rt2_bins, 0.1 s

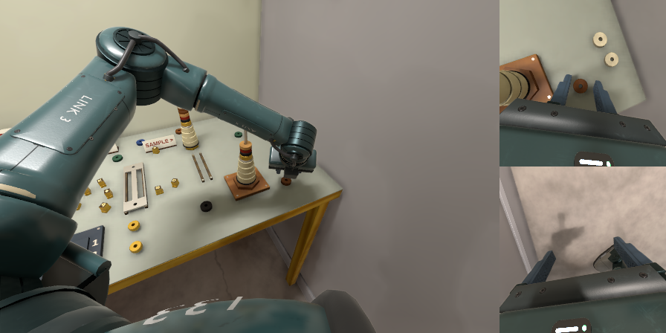R -32 -373 320, -19 -5 -98, -81 58 13, 110. L 554 84 867, 49 11 -86, 22 -97 0, 42. Base. Head 21 42. Camera 107 30 1276, 69 27 -67, 36 -93 0

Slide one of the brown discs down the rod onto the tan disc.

0 128 128 128 128 128 128 0 128 128 122 128 128 128 158 128 128 128 128 128
